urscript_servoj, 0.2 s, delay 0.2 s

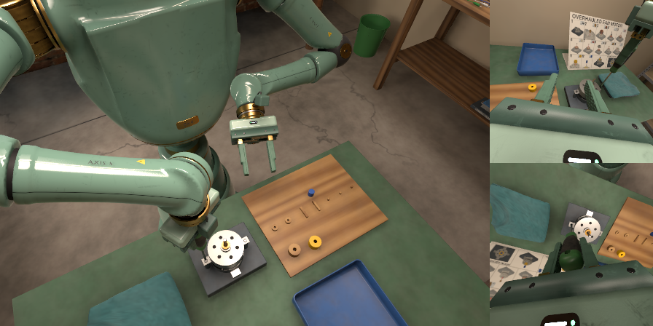R joints 104 23 -117 100 -105 80 -161, 436 -98 237, -3 -1 -100, -51 86 0, 33. L joints 30 47 -86 140 -13 -86 -77, 353 94 235, 89 -32 -33, -34 -94 -1, 52. Torso joints 436. Base. Camera 683 -125 820, -50 27 -82, 48 88 0
servoj([1.8083, 0.4049, -2.0357, 1.7373, -1.8325, 1.3937, -2.8109]) # right
rq_move(180) # right
servoj([0.5294, 0.8147, -1.5021, 2.4411, -0.2348, -1.4938, -1.3364]) # left
rq_move(134) # left
set_torso([0.436])
set_base([0.000, 0.000, 0.0000])

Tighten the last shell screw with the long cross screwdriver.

servoj([1.7685, 0.4160, -2.0080, 1.7274, -1.8668, 1.4070, -2.4565]) # right
rq_move(202) # right
servoj([0.5309, 0.8137, -1.5013, 2.4392, -0.2324, -1.4927, -1.3371]) # left
